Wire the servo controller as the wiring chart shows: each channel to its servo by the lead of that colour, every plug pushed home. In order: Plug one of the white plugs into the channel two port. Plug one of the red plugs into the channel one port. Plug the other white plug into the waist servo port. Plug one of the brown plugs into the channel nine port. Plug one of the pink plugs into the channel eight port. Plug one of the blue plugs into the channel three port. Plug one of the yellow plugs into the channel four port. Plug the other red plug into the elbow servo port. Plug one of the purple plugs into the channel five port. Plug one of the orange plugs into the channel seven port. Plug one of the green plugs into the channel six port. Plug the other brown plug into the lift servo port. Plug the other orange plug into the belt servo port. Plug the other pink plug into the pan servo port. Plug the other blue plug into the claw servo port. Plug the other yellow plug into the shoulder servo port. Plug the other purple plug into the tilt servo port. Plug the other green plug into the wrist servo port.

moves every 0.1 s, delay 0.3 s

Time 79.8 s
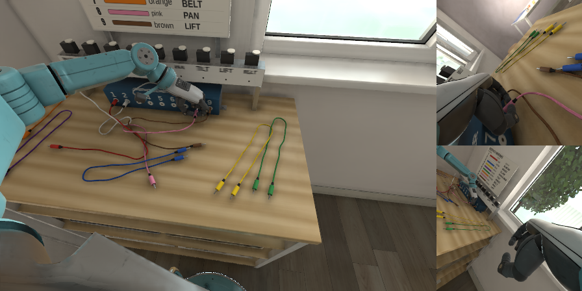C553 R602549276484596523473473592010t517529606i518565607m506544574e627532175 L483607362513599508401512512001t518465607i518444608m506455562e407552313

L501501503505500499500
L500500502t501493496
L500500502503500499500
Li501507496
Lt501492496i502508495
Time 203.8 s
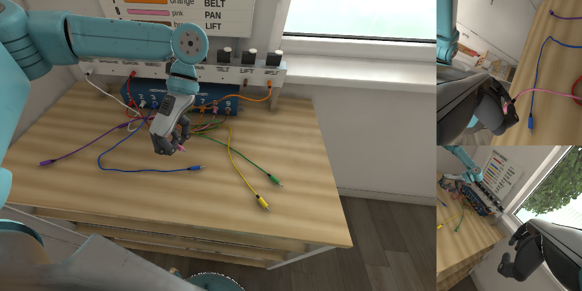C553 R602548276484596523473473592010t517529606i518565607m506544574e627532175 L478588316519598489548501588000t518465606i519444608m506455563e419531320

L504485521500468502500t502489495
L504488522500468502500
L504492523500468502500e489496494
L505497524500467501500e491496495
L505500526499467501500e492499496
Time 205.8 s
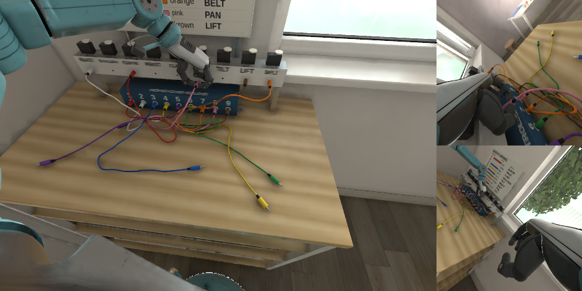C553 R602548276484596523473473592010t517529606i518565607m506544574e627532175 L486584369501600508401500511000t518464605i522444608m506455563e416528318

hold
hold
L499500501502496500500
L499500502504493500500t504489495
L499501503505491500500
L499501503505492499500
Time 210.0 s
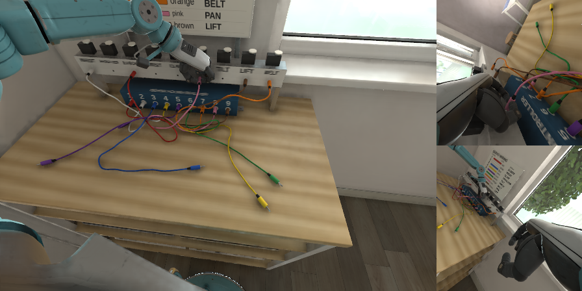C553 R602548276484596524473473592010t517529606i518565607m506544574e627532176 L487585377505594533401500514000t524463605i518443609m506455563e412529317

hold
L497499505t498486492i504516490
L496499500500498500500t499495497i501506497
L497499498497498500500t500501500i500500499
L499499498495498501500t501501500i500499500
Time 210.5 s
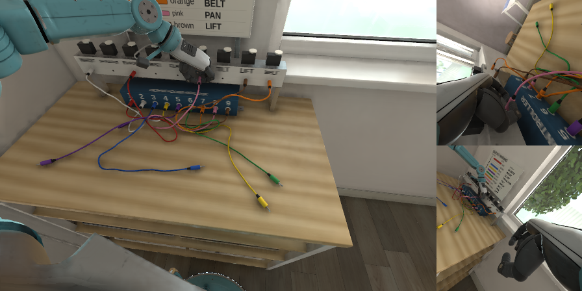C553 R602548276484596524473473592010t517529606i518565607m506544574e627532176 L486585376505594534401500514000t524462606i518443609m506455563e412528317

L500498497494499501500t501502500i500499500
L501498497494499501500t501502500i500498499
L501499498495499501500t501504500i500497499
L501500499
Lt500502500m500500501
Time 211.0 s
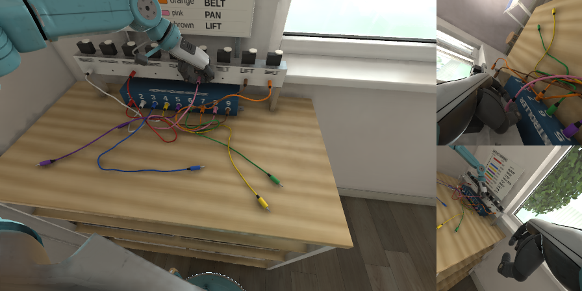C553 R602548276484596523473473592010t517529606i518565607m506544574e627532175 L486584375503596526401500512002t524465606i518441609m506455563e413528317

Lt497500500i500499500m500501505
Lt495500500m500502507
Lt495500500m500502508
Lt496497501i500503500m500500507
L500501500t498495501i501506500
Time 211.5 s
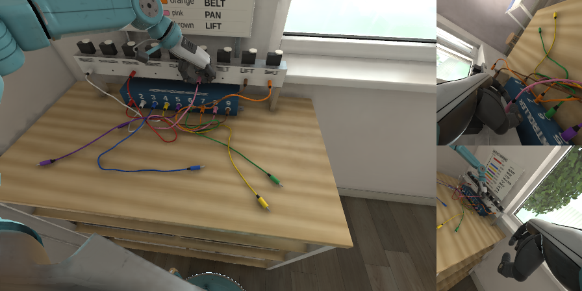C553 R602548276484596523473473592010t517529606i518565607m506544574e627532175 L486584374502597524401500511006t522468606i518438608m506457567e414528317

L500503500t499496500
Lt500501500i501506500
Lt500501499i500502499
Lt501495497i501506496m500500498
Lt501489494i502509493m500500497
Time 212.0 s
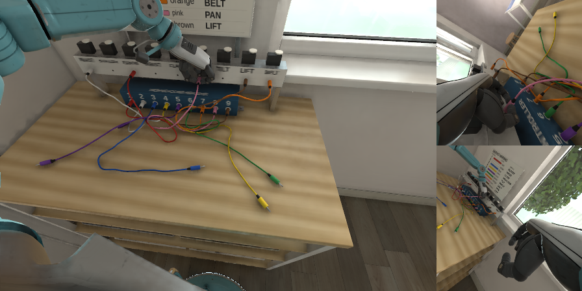C553 R602548276484596523473473592010t517529606i518565607m506544574e627532175 L486584374503597524401500511001t518465607i519443609m506457574e413528317

Lt501488493i502511493m500500497
Lt501487493i502512493m500500497
L500500500m500500497
Lm500500497
Lm500500497
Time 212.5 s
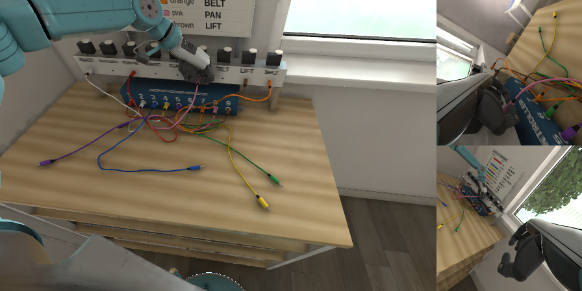C553 R602548276484596523473473592010t517529606i518565607m506544574e627532175 L486585374502597524401500511000t518466606i519444608m506457571e414528317

hold
Lm500500497
hold
Lm500500497
Lt502483490i503515490m500499498
L499499502499502500500t503479487i504518487
L499498504m500499499
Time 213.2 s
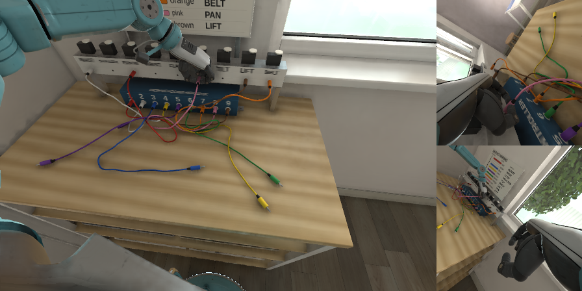C553 R602548276484596523473473592010t517529606i518565607m506544574e627532175 L486585374502597524401500511000t518466606i519444608m506456565e413528317

L499499506i504519487
L499499508t502479486
L498499509
L498500510500500500500
L498501509
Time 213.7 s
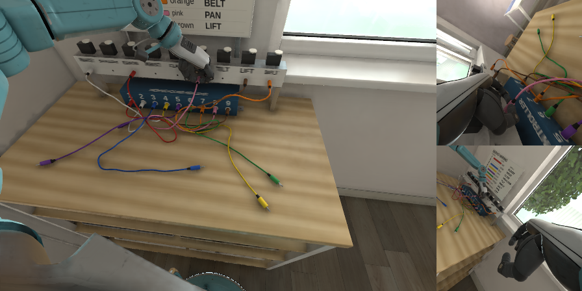C553 R602548276484596524473473592010t517529606i518565607m506544574e627532176 L486584375503597523401500513001t519465607i519444608m506455563e415529318

hold
L498501507
hold
hold
L499501503t500486492i503514492
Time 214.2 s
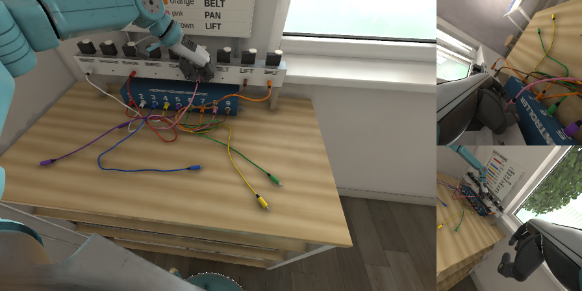C553 R602548276484596524473473592010t517529606i518565607m506544574e627532176 L486584377503597522401500514000t520465607i518443609m506455563e416529319

L500500501500500500500t500496498i501504498
L500500500t500501500i500499500
L499499500t500502500i500498500
L499494495500501500500t500503500i500498500
L499488488500503500500t500503500i499497500
L498485474500507500500t499506501i499493499m500501503e484491491
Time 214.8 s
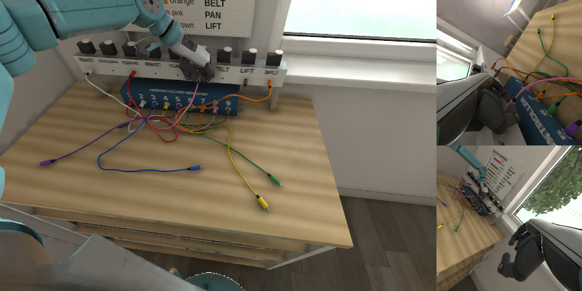C553 R602548276484596523473473592010t517529606i518565607m506544574e627532175 L486584376503597522401500514002t520466607i518442609m506455563e416529318

L497486460500513500500t498503500i499494499m500501506e478493488
L495492449500519499500e476497487
L495500443500524499500i500499500m500500506e478503488
L497508443501528499500t499500500m500500506e482507490
L499515447501531500500e490509495
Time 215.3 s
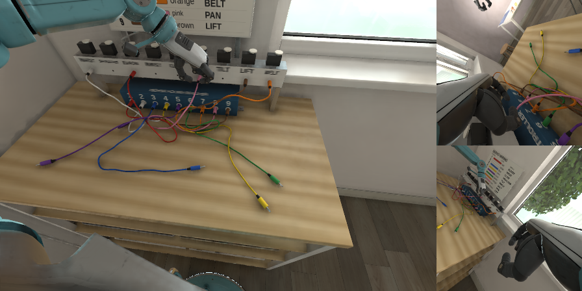C553 R602548276484596523473473592010t517529606i518565607m506544574e627532175 L485578360507597522405500532010t519471607i517435608m506456568e407526313

L501522452500533500500m500500503e498509500
L502526454499534499500
L502529456499534499500
L501529459500532499500
L501528464500527499500
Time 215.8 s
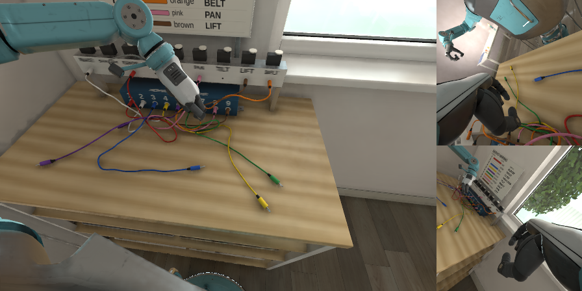C553 R602548276484596523473473592010t517529606i518565607m506544574e627532175 L485586333520597517437499578010t518471607i518435608m506457574e403531311

L501525469500521499500e509507506
L500519479500514499500
L499512488500509500500
L499507494
hold
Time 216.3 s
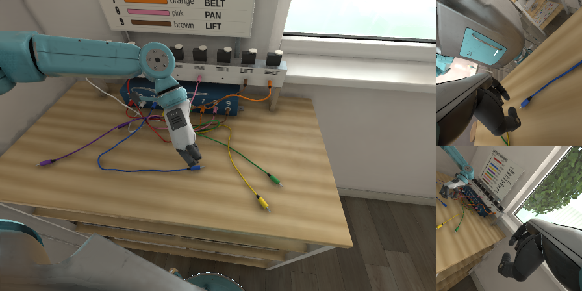C553 R602548276484596523473473592010t517529606i518565607m506544574e627532175 L486600315527596507477500597010t518471607i518435608m506457574e407535314

hold
hold
L499507500499502500500
L498515499499504500500
L498521499500504500500
L499521499
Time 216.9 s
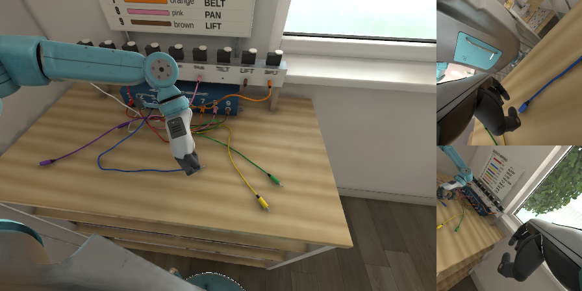C553 R602548276484596523473473592010t517529606i518565607m506544574e627532175 L486602313527596506481500598010t518471607i518435608m506457574e408537315

L500516499500501500500
L500510500
L500505501
hold
hold
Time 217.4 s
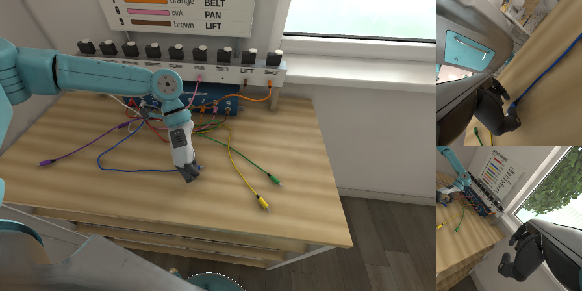C553 R602548276484596523473473592010t517529606i518565607m506544574e627532175 L485611312527596503485501599010t518471607i518435608m506457574e409541315

hold
Lt500495500i501505500
L500501500
Li501505500
Li500505500
Li500505500
Lt500499500i500505500
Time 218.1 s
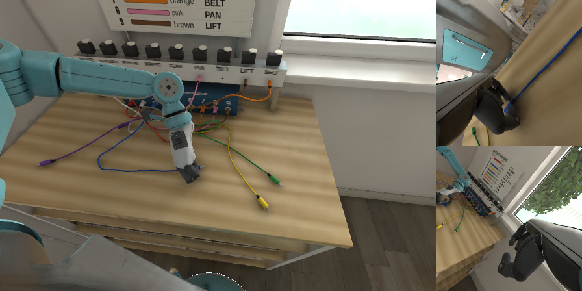C553 R602548276484596523473473592010t517529606i518565607m506544574e627532175 L485612313527596504485500599004t518467607i518439608m506457574e410541316

Lt500500498i500502498
L500499500t501494496i502506496m500500497
L500495500t501490493i502510493e500494500
L500489500t501489494m500500497
L500482500t501488494i502512493m500500497
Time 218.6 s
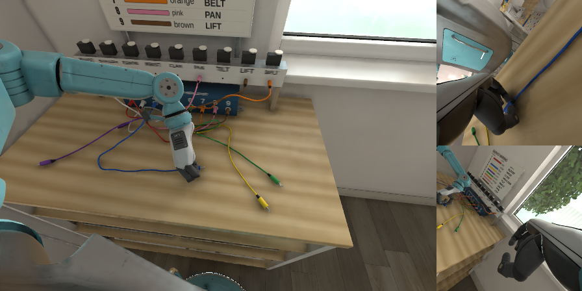C553 R602548276484596523473473592010t517529606i518565607m506544574e627532175 L485612313527596504485500599002t518466606i518443608m506457574e410541316

L500478500m500500497
L500480500m500500497
L500486500m500500497
L500493500
Lt502489495m500500497
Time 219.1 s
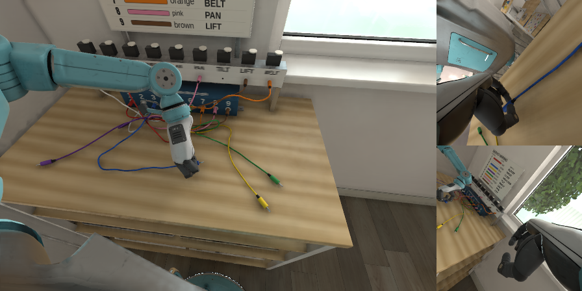C553 R602548276484596523473473592010t517529606i518565607m506544574e627532175 L485604313527596504485500599000t518464605i521444607m506456569e408537315

hold
hold
L498495505500496501500i500512493m500499498
L496489511500490501500
L494481520499482502500
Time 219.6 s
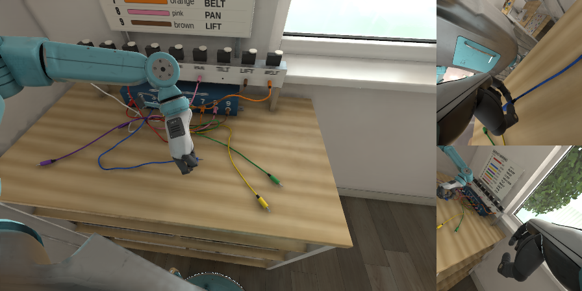C553 R602548276484596523473473592010t517529606i518565607m506544574e627532175 L485602313527596504485500599000t517464605i521444608m506456565e408537315

L491474527499476503500e487487491
L489470531498472504500
L489468533498470504500
L488470535498470504500
L487474537497469504500
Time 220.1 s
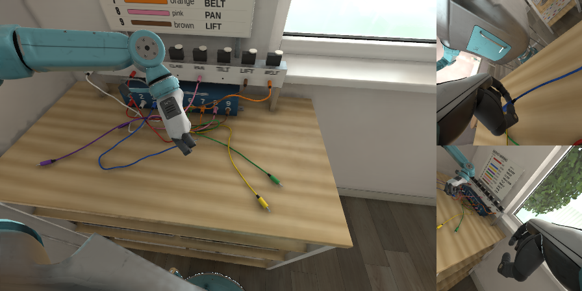C553 R602548276484596524473473592010t517529606i518565607m506544574e627532175 L481591324520597510452501588000t517464605i520444608m506455563e401532310

L486483539496469503500
L486491542497470502500e497494497
L485499545497470502500
L485503546497471502500
L487507543497476501500
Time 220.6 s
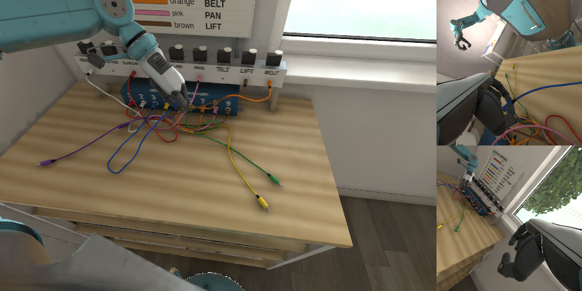C553 R602548276484596523473473592010t517529606i518565607m506544574e627532175 L473580344508599512412501548000t517464605i520444608m506455563e397529307

L491508539498483501500
L497509534499491501500
L502509529500496500500
L503507520501499500500
L502504513
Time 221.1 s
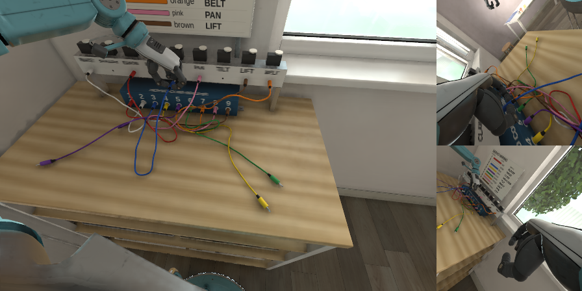C553 R602548276485596523473473592010t517529606i518565607m506544574e627532175 L467582364502600508401501513000t517464605i520444608m506455563e401529309

L501502506t503489495e505497502
L500501502
L500500501
hold
hold
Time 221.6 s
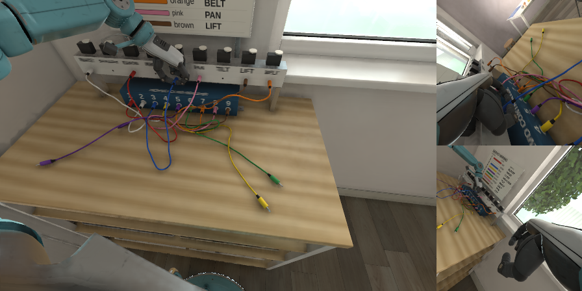C553 R602548276484596523473473592010t517529606i518565607m506544574e627532175 L468585373502600509401501511000t518464606i520444608m506455563e408530314

hold
L499501501
L498502502
L499501503
L500500503
L501500503
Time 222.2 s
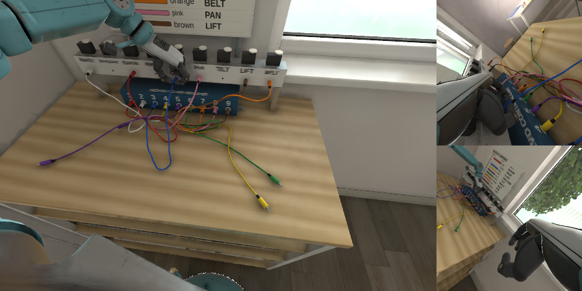C553 R602548276484596523473473592010t517529606i518565607m506544574e627532175 L468585373501600509401500511000t518464606i520444608m506455563e408530314

L501500504
L500500504502500500500
L500501503503500500500i502512491
L500500502503500500500
L500500501502500500500
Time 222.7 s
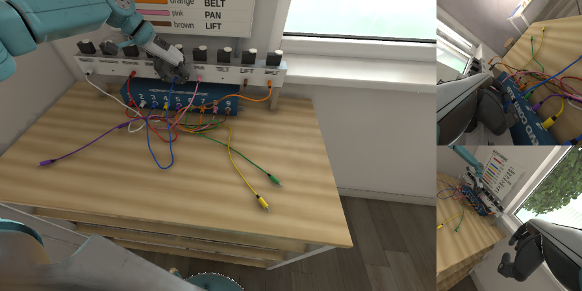C553 R602548276484596523473473592010t517529606i518565607m506544574e627532175 L468585375502600509401501511000t518465606i520444608m506455563e409530315

hold
L499500501
hold
hold
L499499501506499499500t503484492i504517488
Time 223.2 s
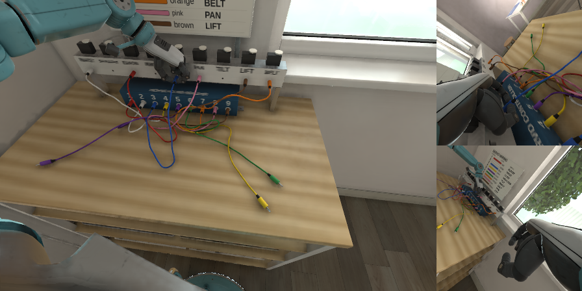C553 R602548276484596523473473592010t517529606i518565607m506544574e627532175 L468585375502599513401500512000t519465606i519444608m506455563e408530315

L500498502512499498500t503482490i505518486
L499497502510499498500i505519485
L499497504506500499500
L499497507
L499498508
L499497509
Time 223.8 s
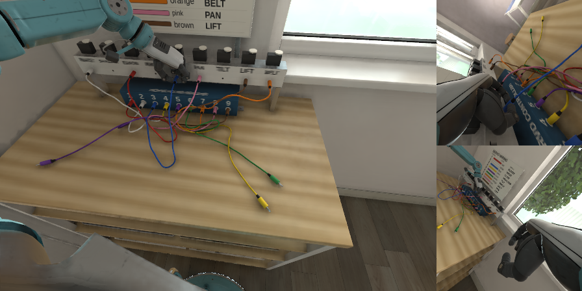C553 R602548276484596523473473592010t517529606i518565607m506544574e627532175 L468585376503597524401500511000t519464606i519444608m506455563e404531312

L498498510
L498499509
L498499507
hold
hold
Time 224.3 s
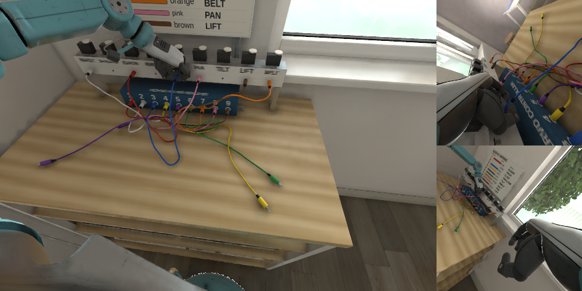C553 R602548276484596524473473592010t517529606i518565607m506544574e626532176 L468585379503597525401500512000t520464605i519444608m506455563e406531313

L499499503t501486493i504515489
L500500501500500499500t500495498i501506497
L500500500t500501500i500499500
L500499500
L500495496500501500500t501502500i500498500
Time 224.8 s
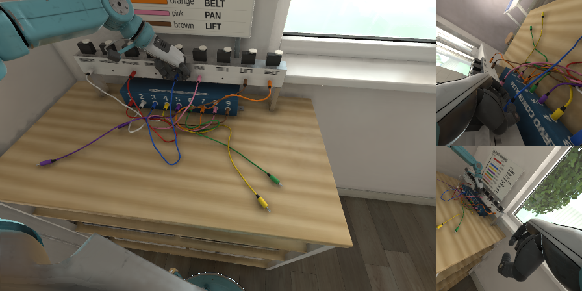C553 R602548276484596523473473592010t517529606i518565607m506544574e627532175 L468585378504597525401500512000t520464605i519444608m506455563e405531313

L501489489500503500500t500503500i499498500
L504485475500509500500t500506501i499493499m500500502e490493493
L507485462500515500500t498505501m500501506e487491490
L511491451500522500500t498502501m500502507
L515497445500528500500m500501507
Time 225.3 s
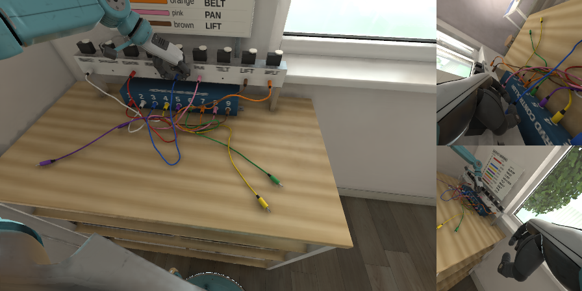C553 R602548276484596523473473592010t517529606i518565607m506544574e627532175 L469581373506597525402501519006t520469606i518440608m506455563e403529311

L518502447499531500500t499499500m500500505
L521505453499532500500m500499504
L526507459499533500500
L529509465500533500500e526499517
L530510468500533500500e532498519
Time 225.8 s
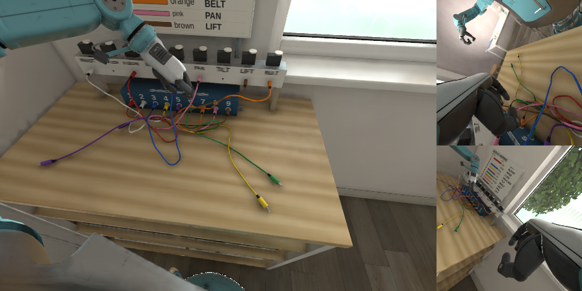C553 R602549276484596523473473592010t517529606i518565607m506544574e627532175 L477579349516596521419500558010t518471607i518435607m506457572e399529308

L530510469500534500500e536500519
L529510469499534500500e539503518
L529510469499534500500e542503516
L530510468500533500500e545504514
L530510469500533499500e547504511
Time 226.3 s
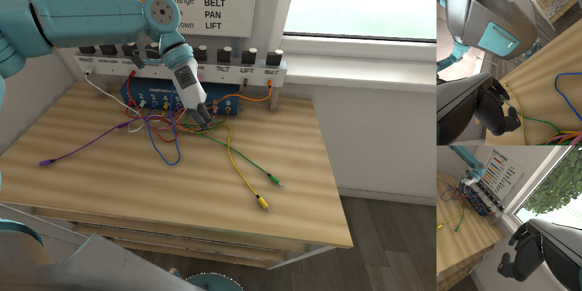C553 R602548275485596523473473592010t517529606i518565607m506544574e627532175 L494584328525596507474500596010t517470607i518435607m506456574e417529319

L530510470500533499500e551505508
L530510469500533500500e555506505
L530510469500533500500e555506501
L529510470500533500500e556505496
L529511470500533500500e555506491
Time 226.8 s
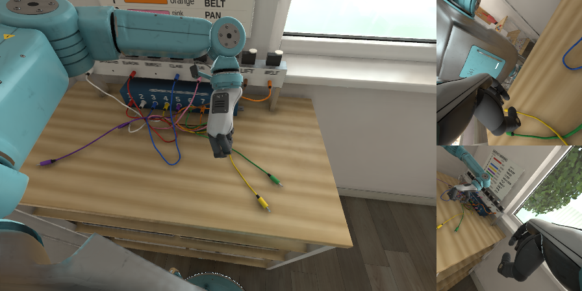C553 R602548276485596523473473592010t517529606i518565607m506544574e627532175 L511590311525596490535500594010t517470607i518435607m506456574e443532324

L527513471500531499500e552507488
L523516474500527499500e546509486
L519518478500522500500e538510485
L513515484500515500500
L507512490500509500500
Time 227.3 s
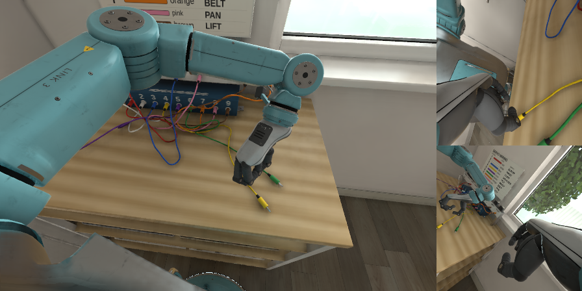C553 R602548276485596523473473592010t517529606i518565607m506544574e627532175 L524595297517596478578501562010t517470607i518435607m506456574e467535321

L503507496500505500500
hold
hold
hold
L500507499501497499500
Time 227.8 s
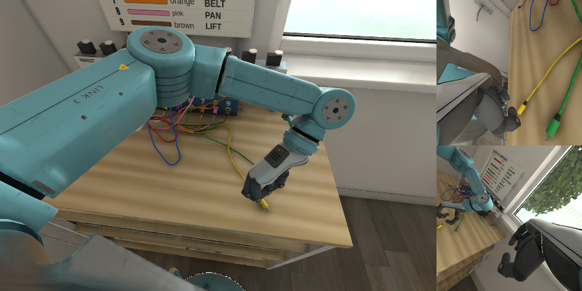C553 R602548276484596523473473592010t517529606i518565607m506544574e627532175 L529602291511596475590501544010t517470607i518435607m506456574e480539316

L500515497501495499500
L500521497501495499500
L500521498500495500500
L500516499500497500500
L500510499e501502500
L500505500
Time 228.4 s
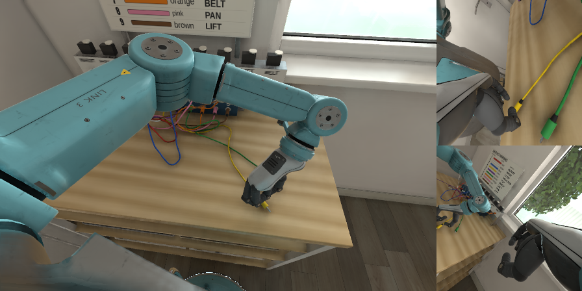C553 R602548276484596523473473592010t517529606i518565607m506544574e627532175 L529609290514596477587499550010t517470607i518435607m506456574e479544316

hold
L500500500
hold
Lt500497500i500502500
Lt500495500i500505501
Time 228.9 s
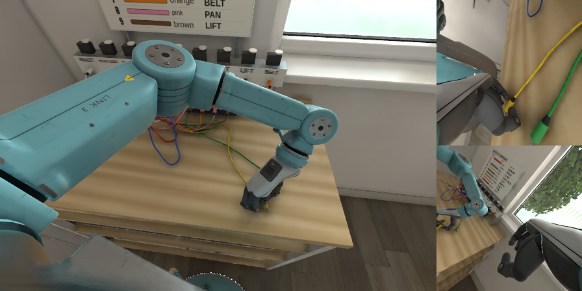C553 R602548275484596523473473592010t517529606i518565607m506544574e627532175 L529612289514596477586500551010t517470607i518435607m506456574e479544316

L500501501
Li500505500
L499500501i501506500
Lt500499500i501506500
Lt500502499i500501499
Lt501497497i501503497m500500499
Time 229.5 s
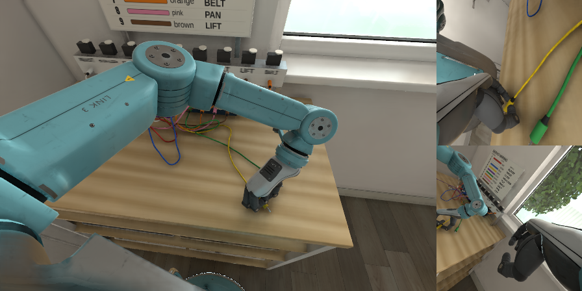C553 R602548276484596523473473592010t517529606i518565607m506544574e627532175 L529612290514596477586500551002t517466607i518441608m506456574e479545316

Lt501492495i501507495m500500497
L500495500t502488494i502510494
L500489500m500500497
L500482500t501490495i502510495m500500497
L500478500t500494497i501507497m500500497
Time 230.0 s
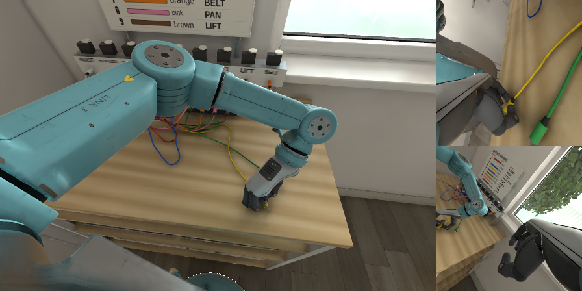C553 R602548275484596523473473592010t517529606i518565607m506544574e627532175 L529611290514596477586500551001t518465605i519443607m507456572e479544316

L500480500t500495498i501505498m500500497
L500486500m500500497
L500493500m500500497
Lm500500497
hold
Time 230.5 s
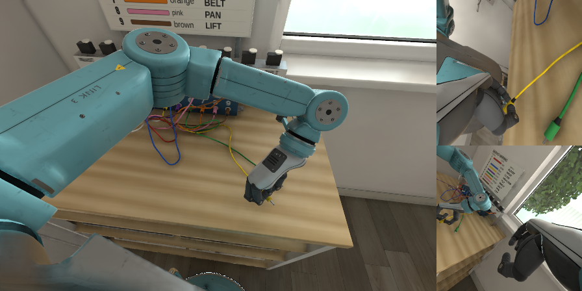C553 R602548276484596523473473592010t517529606i518565607m506544574e627532175 L529602290514596477586499551000t518465606i519443608m507456567e478540317

Lm500499498
L499499501
L493497504500496500500e490494504
L485494510501490500500e476491510
L473489518502482500500e459489515
L462485526503475500500e441487517
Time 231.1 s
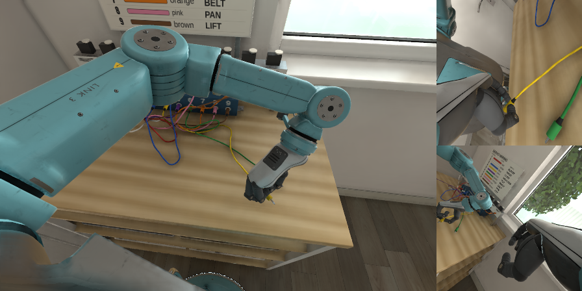C553 R602548276484596523473473592010t517529606i518565607m506544574e627532175 L528601290515596477586500552001t518465606i519443608m507455564e476539318

L455481530503471500500i501506497m500500499e431485513
L453481530502470500500t500494497e427485506
L453481531502469501500t500493497i501508496e430487499
L453481531502469502500t501491496i502509495e433489492
L453480532503469502500t501490495i502510494e437491486
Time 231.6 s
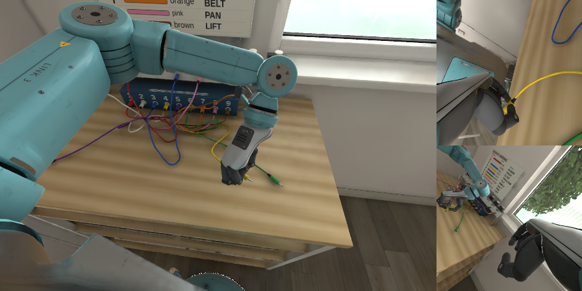C553 R602548276484596524473473592010t517529606i518565607m506544574e627532175 L510594302522597489558496582001t518465606i519443608m507455563e445532324

L453480532503469502500t501489494i502511493e441491481
L453482532502469503500t502489494i502512493
L453483532501469503500
L453487533502469503500
L452492533502470504500e466501477
